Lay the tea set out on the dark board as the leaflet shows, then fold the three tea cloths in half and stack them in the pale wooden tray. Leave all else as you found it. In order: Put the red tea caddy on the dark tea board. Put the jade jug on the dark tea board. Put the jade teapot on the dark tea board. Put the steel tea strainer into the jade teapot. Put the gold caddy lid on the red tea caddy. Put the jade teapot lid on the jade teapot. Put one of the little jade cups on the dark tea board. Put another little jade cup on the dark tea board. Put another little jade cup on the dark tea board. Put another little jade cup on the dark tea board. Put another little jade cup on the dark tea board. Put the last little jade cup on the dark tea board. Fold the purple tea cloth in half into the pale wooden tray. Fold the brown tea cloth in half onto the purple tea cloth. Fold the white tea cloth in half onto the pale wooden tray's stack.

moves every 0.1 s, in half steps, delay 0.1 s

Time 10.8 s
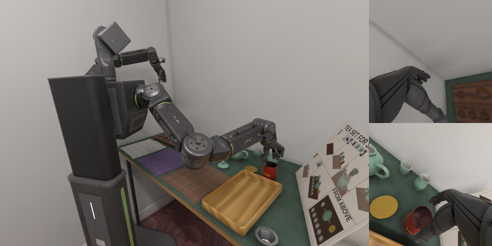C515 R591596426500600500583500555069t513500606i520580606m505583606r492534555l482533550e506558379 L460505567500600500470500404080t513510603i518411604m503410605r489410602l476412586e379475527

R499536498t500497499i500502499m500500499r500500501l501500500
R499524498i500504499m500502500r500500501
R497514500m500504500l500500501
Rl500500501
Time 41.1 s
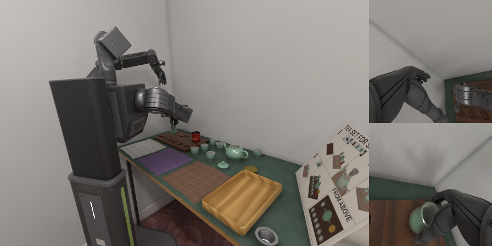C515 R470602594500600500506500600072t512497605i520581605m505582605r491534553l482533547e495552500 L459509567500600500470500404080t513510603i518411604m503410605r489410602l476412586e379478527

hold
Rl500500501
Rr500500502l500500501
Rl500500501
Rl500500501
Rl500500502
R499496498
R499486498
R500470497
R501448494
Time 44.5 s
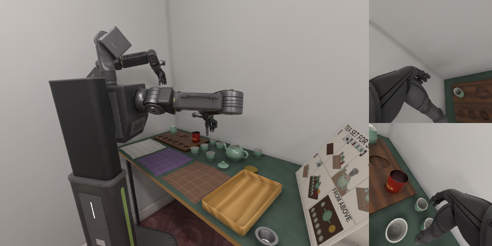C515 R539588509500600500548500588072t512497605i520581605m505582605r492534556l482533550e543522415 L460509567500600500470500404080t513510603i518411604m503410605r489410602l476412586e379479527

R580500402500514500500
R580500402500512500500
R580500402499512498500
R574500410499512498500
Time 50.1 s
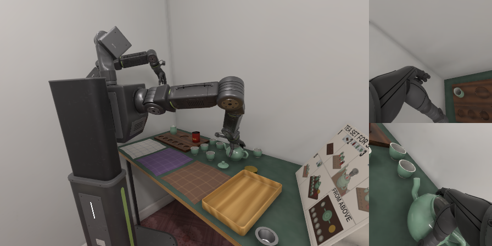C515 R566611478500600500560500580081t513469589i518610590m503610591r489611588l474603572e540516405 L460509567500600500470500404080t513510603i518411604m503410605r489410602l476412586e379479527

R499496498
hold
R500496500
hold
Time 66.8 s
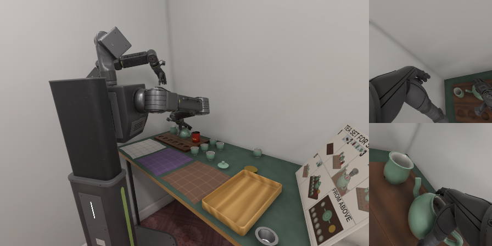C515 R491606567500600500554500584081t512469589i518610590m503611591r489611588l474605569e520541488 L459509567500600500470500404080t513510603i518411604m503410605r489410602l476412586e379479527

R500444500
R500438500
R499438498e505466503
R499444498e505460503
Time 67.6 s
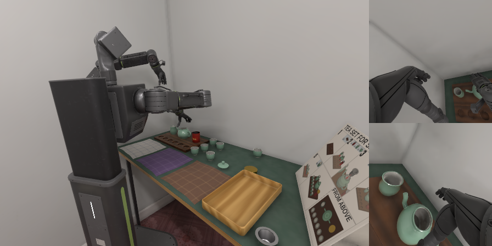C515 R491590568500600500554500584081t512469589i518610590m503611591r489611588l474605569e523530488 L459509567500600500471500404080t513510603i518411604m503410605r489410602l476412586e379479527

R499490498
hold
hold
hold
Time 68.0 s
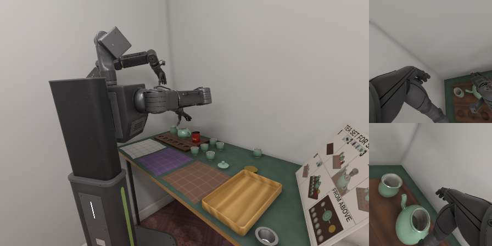C515 R491587568500600500554500584081t512469589i518610590m503611591r489611588l474605569e523528488 L459509567500600500470500404080t513510603i518411604m503410605r489410602l476412586e379479527

Ri500499501m500499500
Rt500504505i500495506m501497503r500493504l500499501
Rt501510509i501489510m501490508r500461509l501484514
Rt502516512i502483512m502484512r501431490l505449516
Rt501516510i502484510m502482511r502436470l508432492
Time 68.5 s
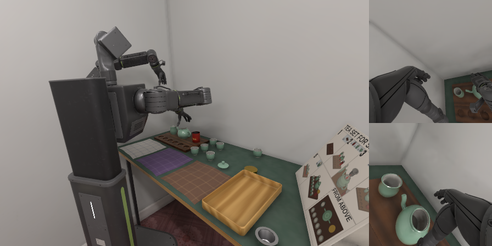C515 R491587568500600500554500584081t513478597i519600599m504602598r490570596l476585585e523528488 L459509567500600500470500404080t513510603i518411604m503410605r489410602l476412586e379479527

Ri501489505r501463463l506447467
Rt499506502m500494503r501489477l504477468
hold
hold
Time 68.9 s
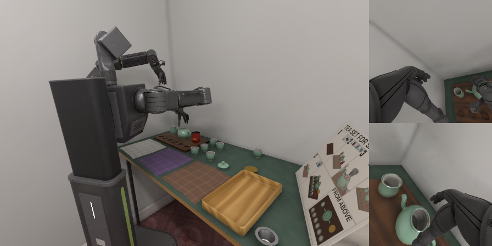C515 R491587568500600500554500584081t513489603i520589604m505590605r491534560l482532555e523528488 L459509567500600500470500404080t513510603i518411604m503410605r489410602l476412586e379479527

R505500488t499505501i500495501m500497500r500500496l500501496
R515500474t500507502i500494502m500498500
R529502453t500504501i500496501m500495500r500500498l500500498
R540504436l500500499
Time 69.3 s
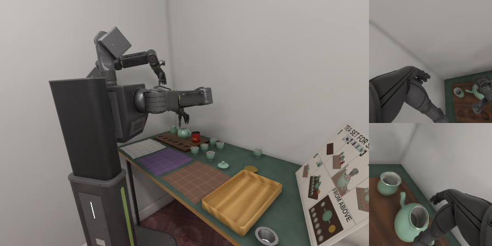C515 R493588564500600500554500584078t513495604i520584605m505587605r491534556l482533550e526528485 L459509567500600500470500404080t513510603i518411604m503410605r489410602l476412586e379479527

R555506416t500499500
R566506401498502501500e564496411
R572506393e563494398
R575506391e557490393
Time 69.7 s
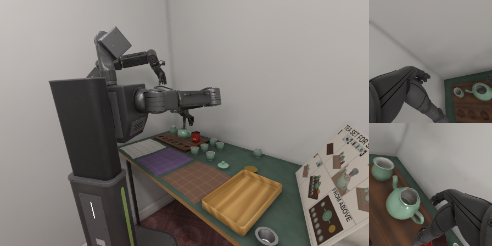C515 R502589551500600500555500584078t513494604i520584605m505585605r491533556l482533550e533528475 L460509567500600500470500404080t513510603i518411604m503410605r489410602l476412586e379479527

R575508391
R578508391499504498500
R580508392499514498500
R584508394499524498500
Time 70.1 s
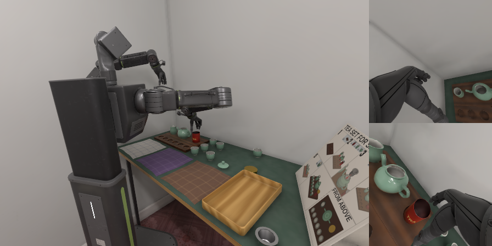C515 R515590533500600500556500583078t513494604i520584605m505585605r491533556l482533550e542526455 L460509567500600500470500404080t513510603i518411604m503410605r489410602l476412586e379479527

R584510394497530500500
R585510396497530500500
R583510397499530498500
R585508398499528498500
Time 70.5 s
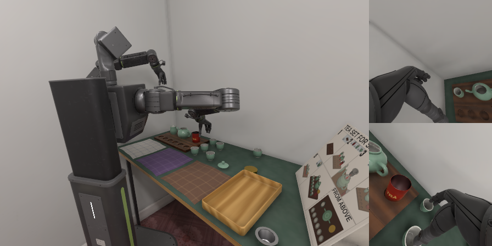C515 R530592513500600500570500571078t513494604i520584605m505585605r491533556l482533550e545526430 L460509567500600500470500404080t513510603i518411604m503410605r489410602l476412586e379479527

R583508397500526500500
R582508395500526500500
R580508392499526498500
R575508391499528498500e467488398
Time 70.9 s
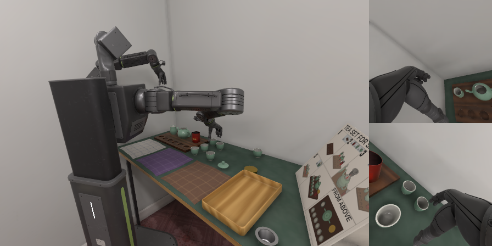C515 R542594498500600500579500561078t513494604i520584605m505585605r491533556l482533550e543525416 L460509567500600500470500404080t513510603i518411604m503410605r489410602l476412586e379479527

R572506386499528498500e461490400
R568506384500528500500e456490404
R562504381500528500500e452490407
R557504380500528500500e448486413
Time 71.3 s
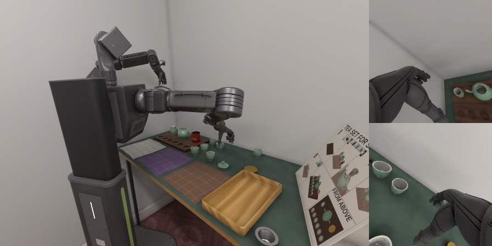C515 R554595479500600500588500548078t513494604i520584605m505585605r491533556l482533550e537523399 L460509567500600500470500404080t513510603i518411604m503410605r489410602l476412586e379479527

R551504377499530498500e446484420
R547504375499532498500e444484427
R543502373499534498500e441484429
R539502372500534500500e439486436
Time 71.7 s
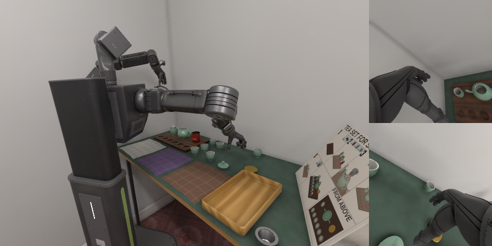C515 R563596458500600500595500532078t513494604i520584605m505585605r491533556l482533550e528521384 L460509567500600500470500404080t513510603i518411604m503410605r489410602l476412586e379479527

R533500371500532500500e436484439
R529500369500532500500e437482446
R526500369499532498500e438482450
R525500367499534498500e443482459
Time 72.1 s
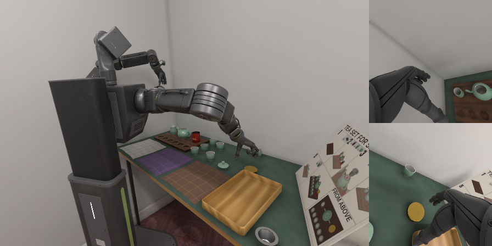C515 R569596434500600500599500511078t513494604i520584605m505585605r491533556l482533550e514517372 L460509567500600500470500404080t513510603i518411604m503410605r489410602l476412586e379479527

R519500367497536500500e444482464
R514500366498538501500e454462476
R505500366500536500500e465440490
R500498365499536498500e474420500
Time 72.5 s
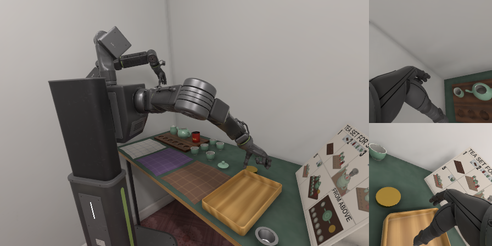C515 R572597414500600500600500493078t513494604i520584605m505585605r491533556l482533550e507514367 L460509567500600500470500404080t513510603i518411604m503410605r489410602l476412586e379479527

R490500366499530498500e481420508
R481500368499526498500e482422513
R471500368500524500500e482432513
R462500370500522500500e481442511
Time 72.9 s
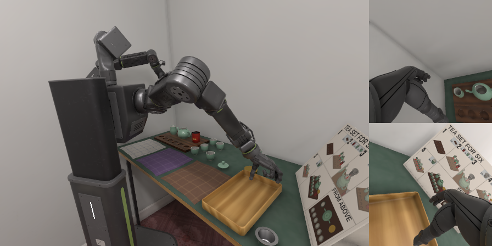C515 R569597390500600500597500474078t513494604i520584605m505585605r491533556l482533550e502499368 L460509567500600500470500404080t513510603i518411604m503410605r489410602l476412586e379479527

R454498372498522501500e478454508
R446500376498522501500e478460508
R442500377498524501500e486464511
R440500381500524500500e496468514
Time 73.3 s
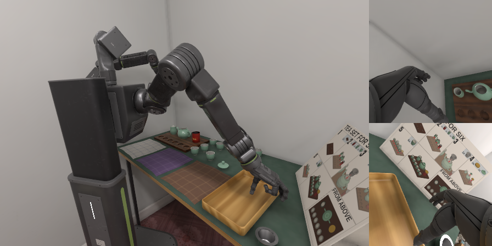C515 R562597371500600500593500463078t513494604i520584605m505585605r491533556l482533550e499493369 L460509567500600500470500404080t513510603i518411604m503410605r489410602l476412586e379479527

R445500390500522500500e500474513
R449500404500520500500e502484509
R460500427498516501500e502492506
R471500446e503496503
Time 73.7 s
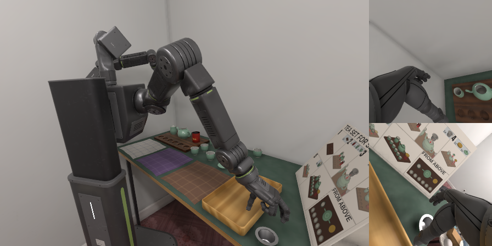C515 R553598354500600500588500452078t513494604i520584605m505585605r491533556l482533550e497489371 L460509567500600500470500404080t513510603i518411604m503410605r489410602l476412586e379479527

R483500470498506501500e503498503
Re504500502
R496498495
hold
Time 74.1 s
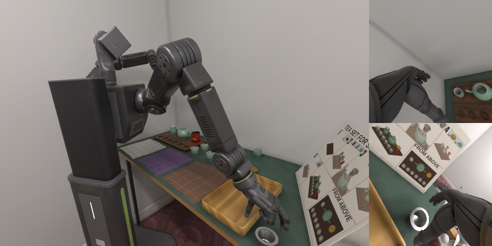C515 R550598349500600500586500449078t513494604i520584605m505585605r491533556l482533550e497488371 L460509567500600500470500404080t513510603i518411604m503410605r489410602l476412586e379479527

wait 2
R500502497t500503501i500498500m500499500
R502508496t500512502i500494501m500494500r500501498l501500499
R505516493t500504501i500498500m500498500r500501500l501500500
R505522493t500512501i499494501m500494500r500500498l500500499
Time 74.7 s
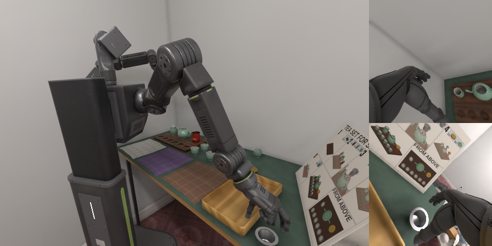C515 R550598348499600499586500449072t513497605i520582606m505583605r491534555l482533550e498489371 L460509567500600500470500404080t513510603i518411604m503410605r489410602l476412586e379479527

R505530493t500495499i500503500m500502500r500500501l500500501
R503536495
R500536497t500492498
R500532497i500501499e509530492
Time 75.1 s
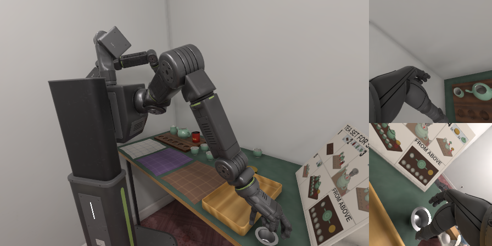C515 R551603347499600500586500449070t513499606i520582606m505582605r491534555l482533550e499493369 L460509567500600500470500404080t513510603i518411604m503410605r489410602l476412586e379479527

R499524498e509522495
R499518498e509516498
R497510500e504510499
Re503506500
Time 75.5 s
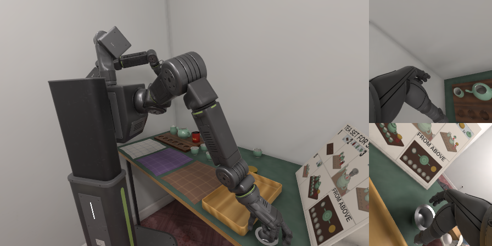C515 R552608347499600499586500449074t513496604i520583605m505583605r491534556l482533550e500498368 L460509567500600500470500404080t513510603i518411604m503410605r489410602l476412586e379479527

hold
hold
hold
R499502498502500499500
R500504500
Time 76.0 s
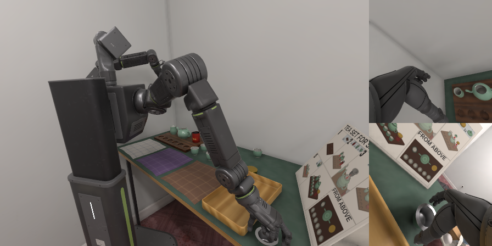C515 R552608347499600499586500449074t513496604i520583605m505583605r491534556l482533550e500498368 L460509567500600500470500404080t513510603i518411604m503410605r489410602l476412586e379479527

hold
R497502500502500499500
hold
hold
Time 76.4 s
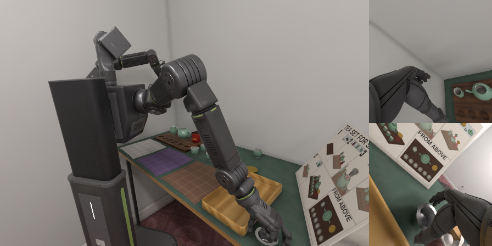C515 R552609347500600500586500449074t513496604i520583605m505583605r491534556l482533550e500499368 L460509567500600500470500404080t513510603i518411604m503410605r489410602l476412586e379479527

hold
R500498500t500504500i500496500m500497500
Rt500506500i500494500m500495500
Ri500494500
Rt499506500i500494500m500495500
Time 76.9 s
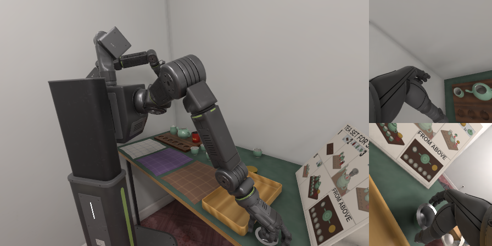C515 R552609347500600500586500449068t513499604i520579605m505580605r491534556l482533550e499499367 L460509567500600500470500404080t513510603i518411604m503410605r489410602l476412586e379479527

Rt499506500i500494500m500495500
Rt500506500i500494500m500495500
Rt500505500i500494500m500495500
Rt501500500i500499500m500495500
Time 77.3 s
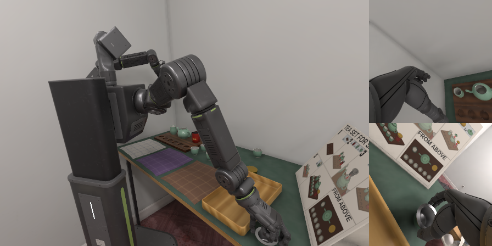C515 R552609347500600500586500449055t512506604i520572605m505574605r491534556l482533550e499499367 L460509567500600500470500404080t513510603i518411604m503410605r489410602l476412586e379479527

Rm500495500
Rm500495500
Rm500495500
Rt499500500m500495500
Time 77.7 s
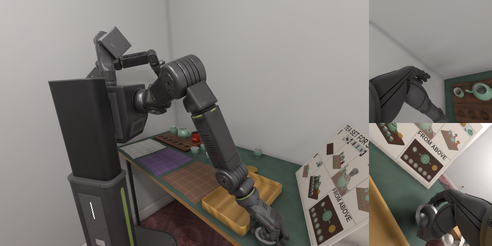C515 R552609347500600500586500449052t513505604i520571605m505568605r491534556l482533550e499499367 L460509567500600500470500404080t513510603i518411604m503410605r489410602l476412586e379479527

Rm500495500
Rt500504500i500498500m500499499
Rt500510500i500496500m500498499r500500499l500500499
Rt501514500i500494500m500497499r500500497l500500498
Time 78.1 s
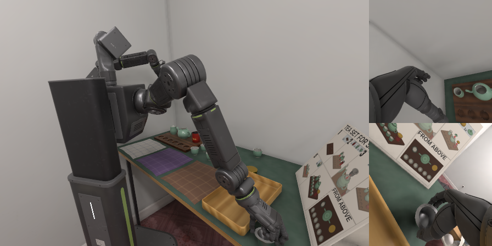C515 R552609347500600500586500449051t513504604i520571605m505565606r491534556l482533550e499499367 L460509567500600500470500404080t513510603i518411604m503410605r489410602l476412586e379479527

Rt501513499m500494499l501500498
Rt501513499i499493500m500492499l501500498
Rm500492498r500500498l501500498
Rt500510499i499492499m500492498r500500498
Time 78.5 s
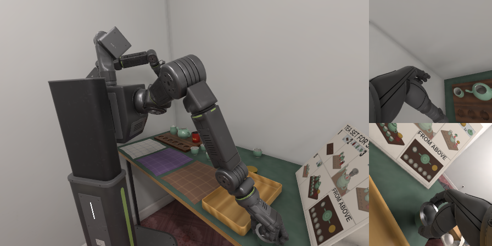C515 R552609347500600500586500449040t514512604i520567605m505563605r491534553l482533548e499499367 L460509567500600500470500404080t513510603i518411604m503410605r489410602l476412586e379479527

Ri500493499r500500498l500500498
Rt500511499r500500498l500500498
Ri500495500r500500498
R497492500
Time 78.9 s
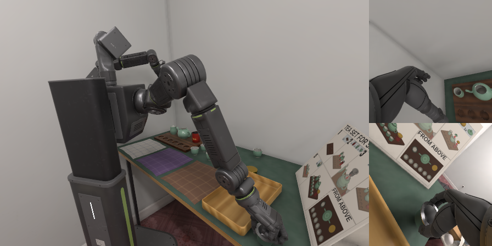C515 R552609347500600500586500449039t513512604i520565605m505562605r492534551l482533546e499499367 L460509567500600500470500404080t513510603i518411604m503410605r489410602l476412586e379479527

R497480500t500509499i500496500m500494499r500501498l500501498
R500462503t500507499i500497500m500495499
R502442509
R511440529500496500500r500501499l500501499
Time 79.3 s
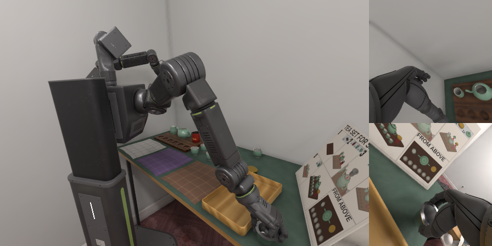C515 R552605348500600500586500449039t513512604i520565605m505562605r492534548l482534544e499494369 L460509567500600500470500404080t513510603i518411604m503410605r489410602l476412586e379479527

R524452558500490500500t500509500i499496500e525452536
R538472583500484500500m500494499e543466542
R547486601500480500500t500511499i499495499r500501499e554478546
R549494610502480499500t500512498i499494499m500493498e557486546
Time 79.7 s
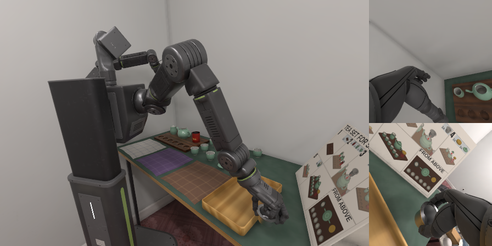C515 R556598355500600500588500453039t513512604i520566605m505562605r492535548l482535543e502488374 L459509567500600500471500404080t513510603i518411604m503410605r489410602l476412586e379479527

R551496614502480499500e551494543
R546498615502480499500t500511499e550496544
R545498616500482500500e550498547
R540498617500482500500e551498552
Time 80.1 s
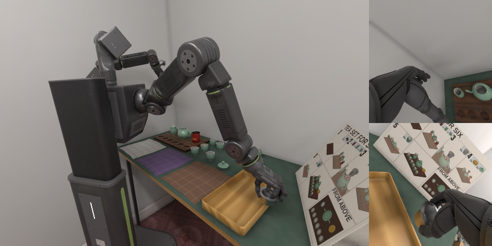C515 R565597374500600500593500463038t513512604i520565605m505562605r492536547l482535543e512486381 L460509567500600500470500404080t513510603i518411604m503410605r489410602l476412586e379479527

R536498618502482499500e550498554
R530500621502480499500e548500554
R526500622502480499500
R518500622502476499500
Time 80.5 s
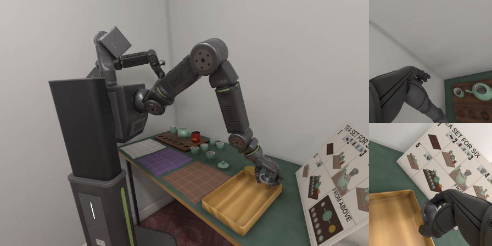C515 R572597393500600500596500473038t513512604i520565605m505562605r492536547l482535543e521485391 L460509567500600500470500404080t513510603i518411604m503410605r489410602l476412586e379479527

R511500623502470499500
R505500625502466499500
R498500626502464499500
R494500624500464500500
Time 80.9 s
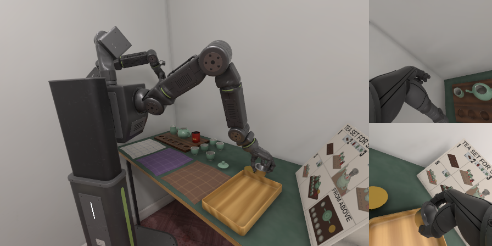C515 R576598414501600500599499489038t513512604i520565605m505562605r492536547l482535543e526487398 L460509567500600500470500404080t513510603i518411604m503410605r489410602l476412586e379479527

R490502623500466500500t500510499i500496500e528514539
R486502624500466500500t500511499i500495500e527516542
R484502625503468500500e528520539
R483500623503468500500t500510499i500496500m500494499
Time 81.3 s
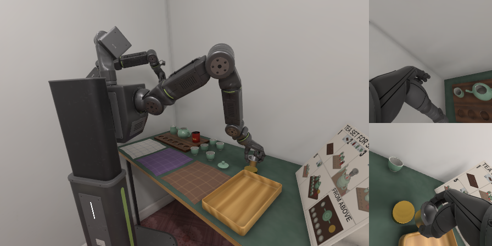C515 R575598436501600499600500509039t513512604i520565605m505562605r492536547l482535543e531489404 L460509567500600500471500404080t513510603i518411604m503410605r489410602l476412586e379479527

R480500623503468500500t501511499i499495500
R474498623502468499500i499495499m500493498
R469496622502468499500
R461494618502468499500
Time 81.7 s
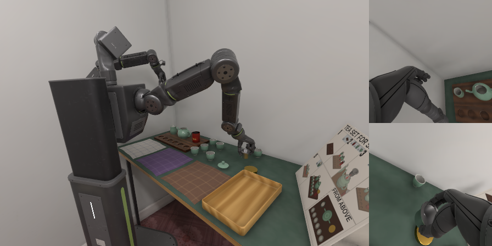C515 R572599459501600500596500530039t513512604i520565605m505561605r492536547l482535543e537494411 L460509567500600500471500404080t513510603i518411604m503410605r489410602l476412586e379479527

R454492616502468499500
R447488612501468502500e520540527
R439486608501468502500
R432484603501470502500
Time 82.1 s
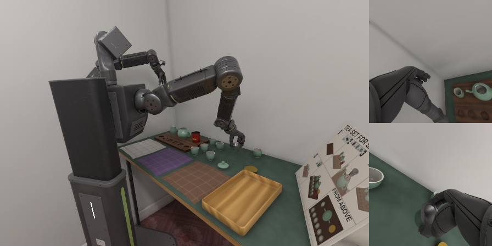C515 R565598479501600500588500547038t513512604i520565605m505561605r492536547l482535543e540501415 L460509567500600500471500404080t513510603i518411604m503410605r489410602l476412586e379479527

R424482599502470499500
R420480595502470499500
R415478592503470500500
R414476587503472500500
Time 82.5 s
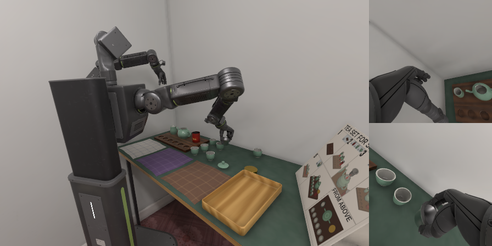C515 R555595494501600499580500560038t513512604i520565605m505561605r492536547l482535543e543510417 L460509567500600500471500404080t513510603i518411604m503410605r489410602l476412586e379479527

R411476584501472502500
R411476584500472500500
R410476585500472500500e477654563
R407478588502470499500e481604583
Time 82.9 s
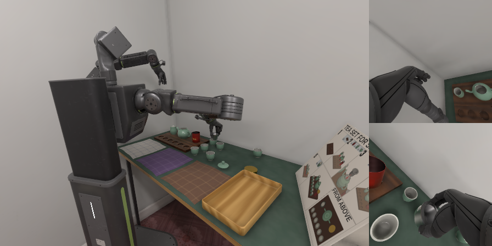C515 R539591511500600500568500573038t513512604i520565605m505561605r492536547l482535543e542543422 L460509567500600500470500404080t513510603i518411604m503410605r489410602l476412586e379479527

R405476589502468499500t499510499i500497500m500494498e487558597
R408478589502468499500t499508499m500495498e489532603
R409478588501470502500t499510499e487514607
R414482590501476502500t500511499i500495500m500494498e484504609
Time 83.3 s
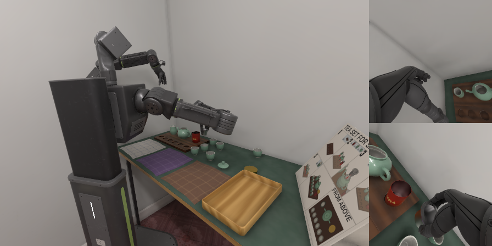C515 R524588527501600500554500584039t513512604i520565605m505562605r492536547l482535543e540551439 L460509567500600500471500404080t513510603i518411604m503410605r489410602l476412586e379479527

R415486592501484502500e481494612
R417490595502490499500i499495500e475486617
R419494596502494499500t501511499e469478616
R420496598503494500500e464468616
